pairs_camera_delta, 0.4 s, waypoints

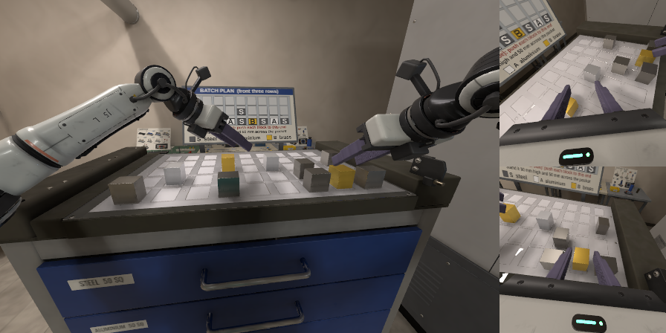R 250 -17 428, -10 29 95, 99 -4 12, 53. L -30 -68 517, 60 35 72, 69 24 -69, 60. Base. Head 2 19. Camera 448, 0 -95 -33

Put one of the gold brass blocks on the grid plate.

R: position x=-4 y=+38 z=+45 rotation rx=-0.1 ry=+0.3 rz=+0.2 | L: position x=+0 y=+0 z=+0 | base forward=+0 left=+0 turn_left=+0.0 | head pan=-0.1 tilt=+0.0
